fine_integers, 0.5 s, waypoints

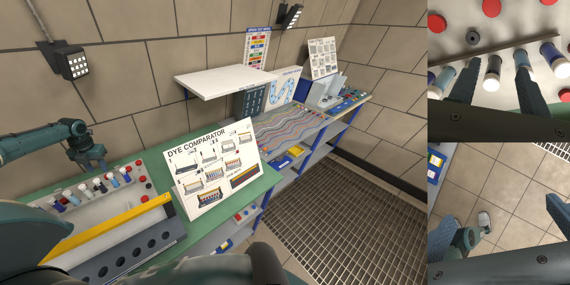R 201 -368 864, 33 1 -94, -2 -100 -1, 110. L 399 600 933, -3 4 -100, 35 -93 -5, 44. Base. Head 15 40. Camera 111 22 1439, 74 20 -64, 26 -97 0
20085,-36848,86365,-30874,296,-5241,11000,39862,60002,93313,-30440,-5569,317,4368,0,0,0,2622,7002

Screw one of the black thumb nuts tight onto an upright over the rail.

20088,-36810,86370,-30881,157,-5210,11000,36957,65500,86802,-28583,-12989,198,4368,3,-6,0,2617,7011
